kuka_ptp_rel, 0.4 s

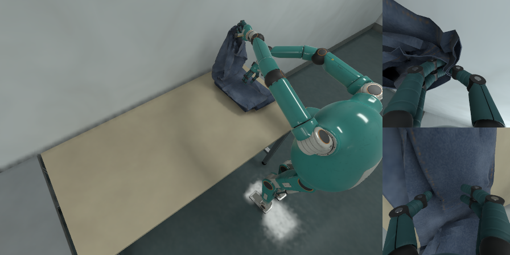R joints 102 32 -99 49 128 -62 -55, 627 -52 112, 4 34 -94, 12 93 34, 55, tips 0 -37 146, 12 36 147, -12 36 147. L joints 120 21 -108 36 -102 18 53, 817 -49 425, 91 -34 -25, 23 -8 97, 0, tips 0 9 146, 12 -8 147, -12 -6 147. Torso joints 472. Base. Camera -20 960 1195, 43 -35 -83, -59 -81 3

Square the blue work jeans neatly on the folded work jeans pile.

R: PTP_REL {A1 0.22, A2 -3.91, A3 -1.82, A4 -3.35, A5 -2.14, A6 -1.88, A7 1.35}
R: GRIP(55.8)
L: PTP_REL {A1 -0.03, A2 -0.01, A3 0.01, A4 -0.04, A5 0.04, A6 -0.02, A7 -0.06}
